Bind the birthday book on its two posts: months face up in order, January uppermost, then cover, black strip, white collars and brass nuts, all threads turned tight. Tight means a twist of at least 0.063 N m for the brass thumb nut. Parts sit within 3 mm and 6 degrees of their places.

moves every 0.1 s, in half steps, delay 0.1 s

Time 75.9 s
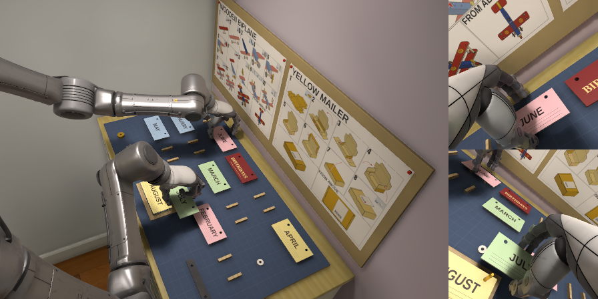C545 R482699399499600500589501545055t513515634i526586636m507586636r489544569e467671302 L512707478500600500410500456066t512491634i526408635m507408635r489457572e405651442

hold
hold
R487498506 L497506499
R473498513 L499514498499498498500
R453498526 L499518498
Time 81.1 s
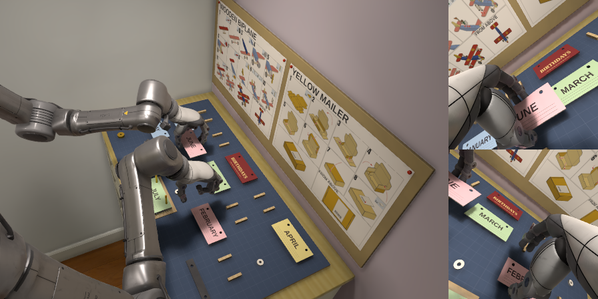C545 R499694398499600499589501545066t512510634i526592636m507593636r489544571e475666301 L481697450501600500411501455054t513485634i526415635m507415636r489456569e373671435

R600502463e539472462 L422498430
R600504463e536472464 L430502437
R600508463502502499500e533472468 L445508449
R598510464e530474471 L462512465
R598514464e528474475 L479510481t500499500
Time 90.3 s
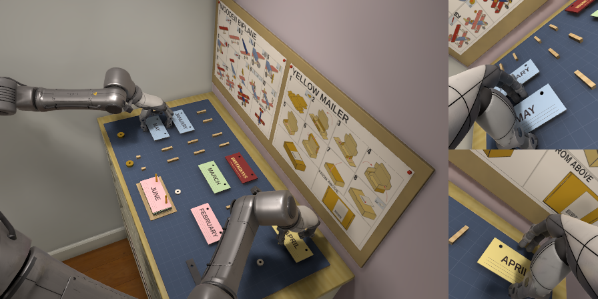C545 R561707377500600500589500545066t512510634i526592636m507593636r489544571e492651289 L452713488500600500411500455066t512490634i526408635m507408636r489456571e343662453

hold
Lt500499500i500502500m500502500
Lt501496500i500505500m500505500
Li500505500
Lt501496500m500504500
hold
Lt500497500i500502500m500502500r500500498
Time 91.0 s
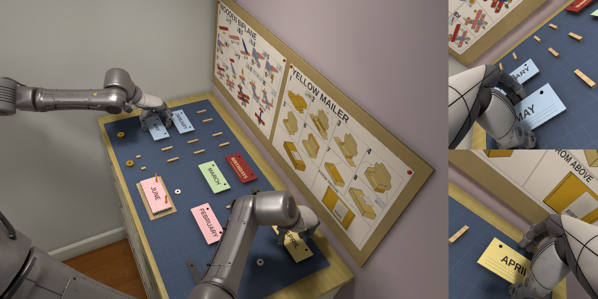C545 R561707377500600500589500545066t512510634i526592636m507593636r489544571e492651289 L452713488500600500411500455057t513486634i526413635m507413636r489456571e343662453

L499496498t500497500m500502500r500500497
L500486496i500503500r500500497
L501472488t500497500m500502500r500499498
L506458468
L511450443t500498500
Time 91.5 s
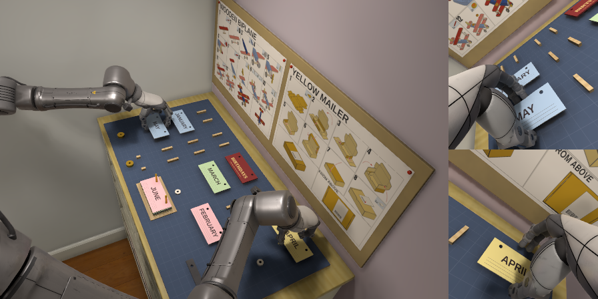C545 R561707377500600500589500545066t512510634i526592636m507593636r489544571e492651289 L452708485500600500411500455054t513485634i526415635m507414636r489456567e343662453

L518452419i500501500e519510488
L523460403t500499500r500501501e528518479
L525470393e536524469
L524478392e539526462
L524484392r500500501e542526459
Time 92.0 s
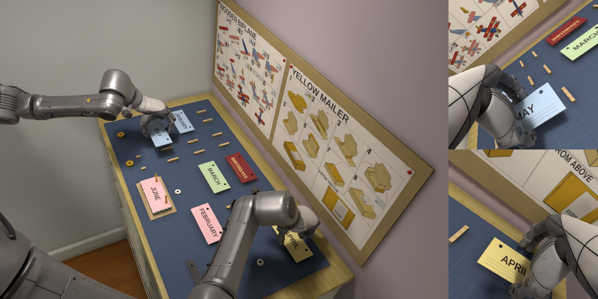C545 R561707377500600500589500545066t512510634i526592636m507593636r489544571e492651290 L458698460500600500411500455054t513485634i526415636m507415636r489456568e349667446

L525490393e543526456
L522496402t500499500r500500501
L519502414
L512508440
L507510465
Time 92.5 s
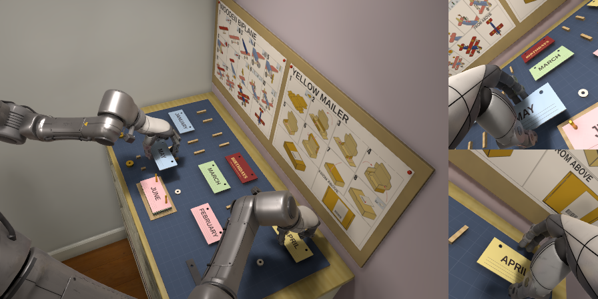C545 R561707377500600500589500545066t512510634i526592636m507593636r489544571e492651290 L465698436500600500411500455054t513485634i526415636m507415636r489456569e358673435

L501508484
Lr500500501
hold
hold
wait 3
L496498502
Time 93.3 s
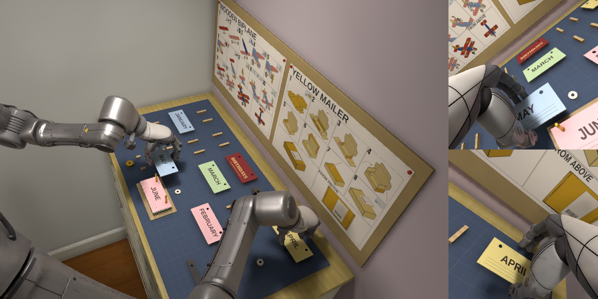C545 R561707377500600500589500545066t512510634i526592636m507593636r489544571e492651290 L465699434500600500411500455054t513485634i526415636m507415636r489456570e358674434

hold
hold
hold
R498506501 L497498486
R498516501 L494498470
R497520499 L490498445
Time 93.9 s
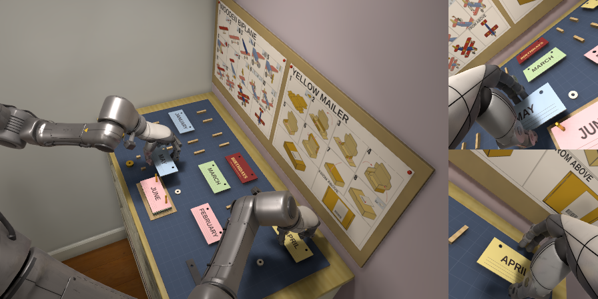C545 R561709377500600500589500545066t512510634i526592636m507593636r489544571e492652290 L465699433500600500411500455054t513485634i526415636m507415636r489456570e358675432

R497516499 L489500425501498502500
R497512499 L488502414
R497506499 L488504419e509514460
R497502499 L492506439
L494508461
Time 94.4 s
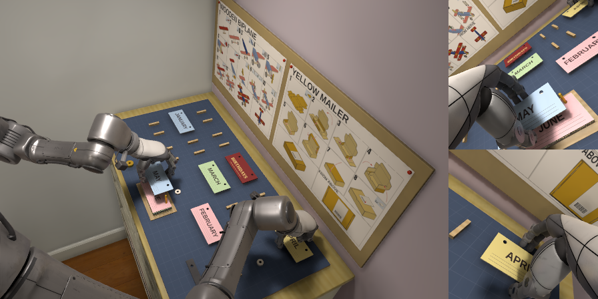C545 R561713377500600500589500545066t512510634i526592636m507593636r489544571e491653291 L463700413500600500411500454054t513485634i526415636m507415636r489456570e359679421

R498498501 L495508482
L496506496
L496508502
L498510501
hold
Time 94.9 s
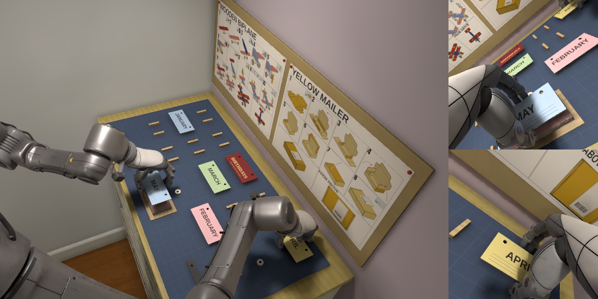C545 R561713377500600500589500545066t512510634i526592636m507593636r489544571e491653291 L462702410499600500411499454054t513485634i526415636m507415636r489456570e359679420

hold
hold
L496506500
L496512500
L496516502501500497500
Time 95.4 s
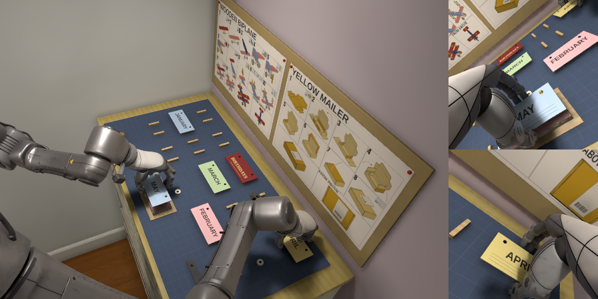C545 R561713377500600500589500545066t512510634i526592636m507593636r489544571e491653291 L462704410499600500411499454054t513485634i526415636m507415636r489456570e358679419

L498518501
L497520499
L497520499
L498514501
L496508502
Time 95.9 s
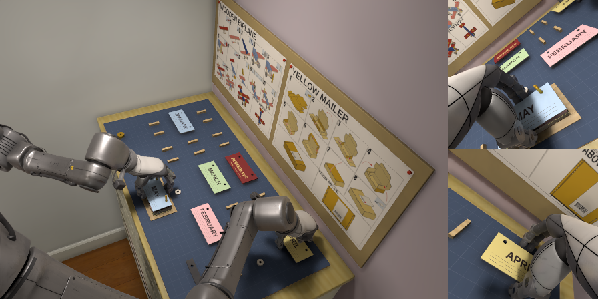C545 R561713377500600500589500545066t512510634i526592636m507593636r489544571e491653291 L462709410500600501411500455055t513486634i526415636m507415636r489456570e356680419

hold
hold
hold
Rt501504500i500497500m500496500 Lt500499500
Rt501505500i500496500m500495500 Lt500499500i500501500m500501500
Ri500496500m500495500 Lt500501500i500499500m500499500
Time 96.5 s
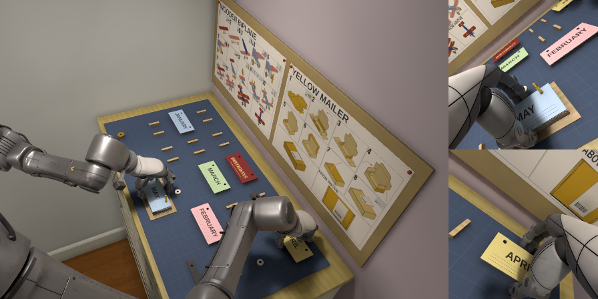C545 R561713377500600500589500545061t512513634i526589636m507590636r489544571e491653291 L462710410500600501411501455055t513486634i526415636m507415636r489456570e356680419

Rt500503500i500499500m500498499
Rt500504500i500499500m500498499r500500498 Lt500502500i500498500m500498500
Ri500499500r500500497 Li500498500m500498500
Rt500503500i500498500r500500497 Lt499505500i500494500m500494500
Rm500498500r500501497 Lt499503500r500500501
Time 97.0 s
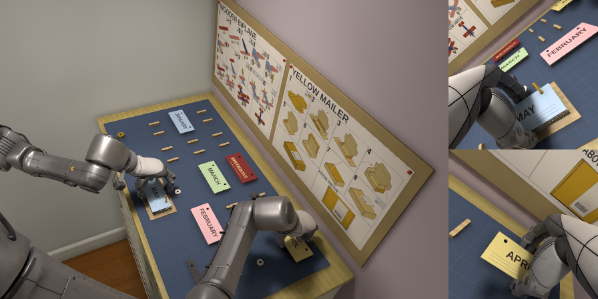C545 R561713377500600500589500545055t513516634i526587636m507587635r489544568e491653291 L462710410500600501411501455061t512488634i526411636m507411636r489456570e356680419

Rt500502500
hold
R496492500r500500501 L498492501
R494480501t500501500m500499500 L498482501
R482468505r500499502 L504464509
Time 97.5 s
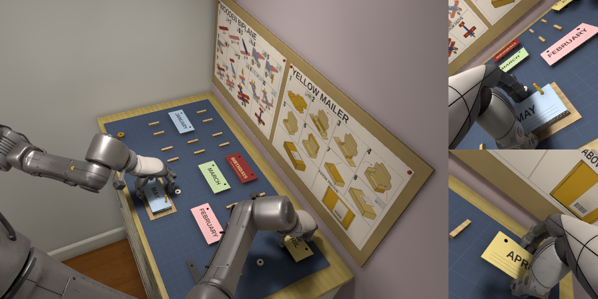C545 R561711377500600500589500545054t513516634i526587636m507587635r489544567e491653291 L462708410500600501411501454066t512490634i526408636m507408636r489456571e356680419

R462456510 L513448521e532490524
R439454517 L524444539
R420458523r500500501e489510492 L537452564
R406466527e485514496 L548468581
R401472530t500501500e480520505 L551484588
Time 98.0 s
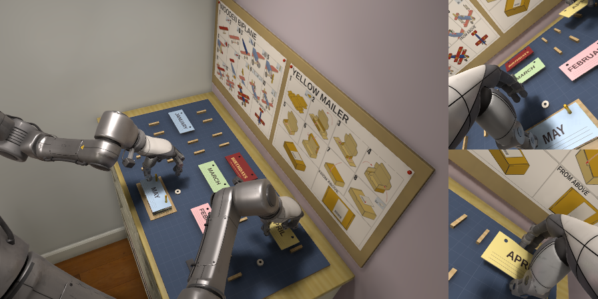C545 R545701381501600500590499545055t513516634i526587636m507587635r489544569e489655287 L470697423500600500411500455066t512490634i526408636m507408636r489456571e366676428

R399478531e477524512 L553498588500502500500
R398482529e475526517 L552508586
R396488530e471526522 L550514587
R396490530r500500501e471528526 L550522587
R396494530e468528530 L547526579
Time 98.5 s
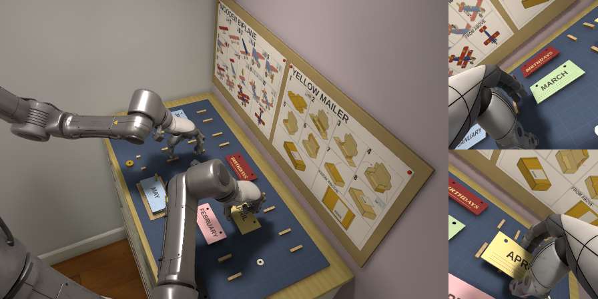C545 R519697389501600500590499544055t513516634i526587636m507586635r489544570e481662291 L485699446499600500410499456066t512490634i526408636m507408636r489456571e376668439

R398496529e467528532 L541530569
R398498529e464526536 L531528552
R398500529i500500499e463526537 L518524531
R403504526e462524535 L508516516
R415508523e464520531
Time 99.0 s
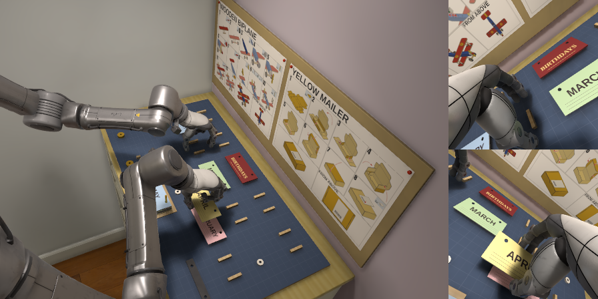C545 R490697397501600500589499545055t513516634i526587635m507586635r489544570e471669299 L492706459500600500410500455066t512490634i526408636m507407636r489456571e382664443

R437510516
R459510512i500500501
R479508506
R491504500
hold
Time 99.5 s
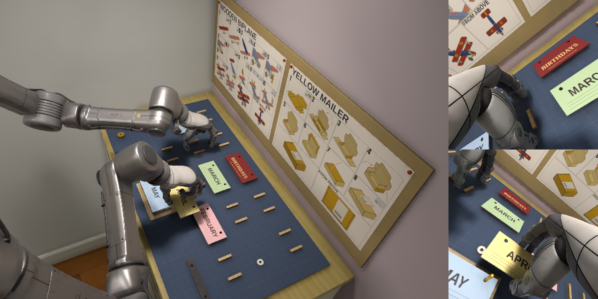C545 R482699399500600500589500545055t513516634i526587636m507587635r489544570e466672302 L492706459500600500411500455066t512490634i526408636m507407636r489456571e381664442

hold
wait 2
R499500498
R501500497 L499498498
hold
hold
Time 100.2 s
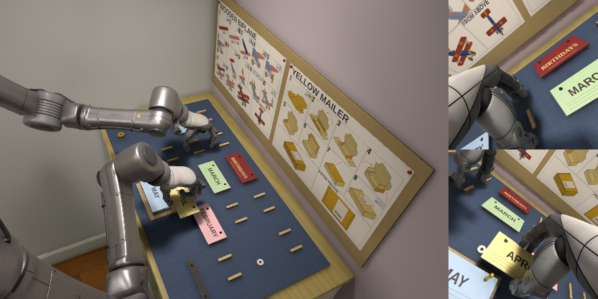C545 R483699399500600500589500545055t513516634i526587636m507587635r489544570e466672302 L492706459500600500411500455066t512490634i526408636m507407636r489456571e381664442

hold
R487498505
R472498512
R452498524
R437500534
R428502539500498500500e471508548
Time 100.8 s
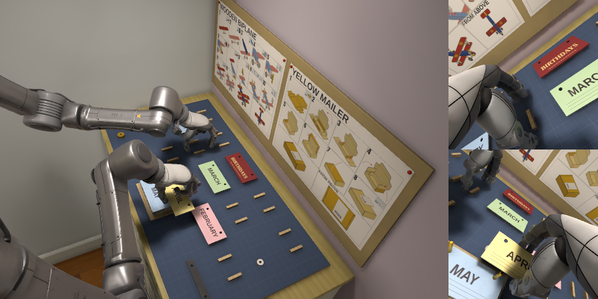C545 R475699403500600500589500545055t513516634i526587636m507587635r489544570e461674308 L492706459500600500411500455066t512490634i526408636m507407636r489456571e381664442

R429504538e472506547
R446504530e478504536
R466506517
R485506505
R496506500
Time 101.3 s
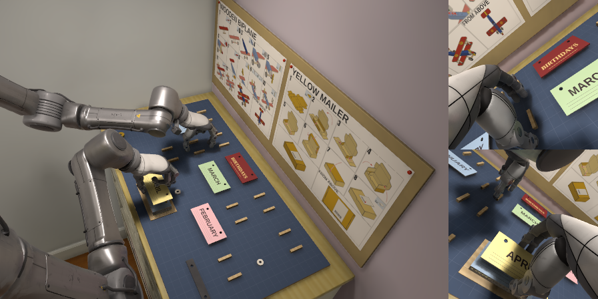C545 R462701410500600500589500545055t513516634i526587636m507587635r489544570e455675315 L492706459500600500411500455066t512490634i526408636m507407636r489456571e381664442

R499508498
R499510498
hold
hold
hold
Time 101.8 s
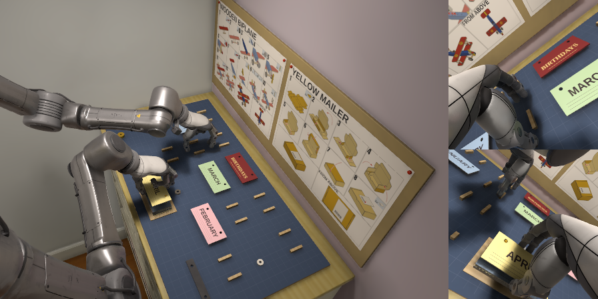C545 R462703411500600500589500545055t513516634i526587636m507587635r489544570e455675315 L492706459500600500411500455066t512490634i526408636m507407636r489456571e381664442

R500506496
R500514496
R499524498
R499528498
R497522499
